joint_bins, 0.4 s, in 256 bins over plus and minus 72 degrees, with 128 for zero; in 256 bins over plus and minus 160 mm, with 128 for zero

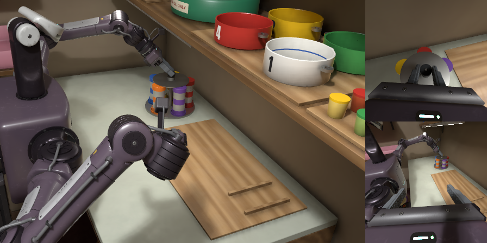R joints 88 118 -41 116 -78 87 -124, 253 -320 327, 21 91 -36, 98 -22 0, 110. L joints 134 69 -120 96 -54 11 -79, 623 343 164, 66 -26 -71, -36 -93 0, 31. Torso joints 529. Base. Camera -54 -1059 827, 41 77 -50, 90 -44 5

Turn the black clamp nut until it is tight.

128 128 128 128 128 128 128 255 121 115 123 94 127 181 74 66 128 128 128 128
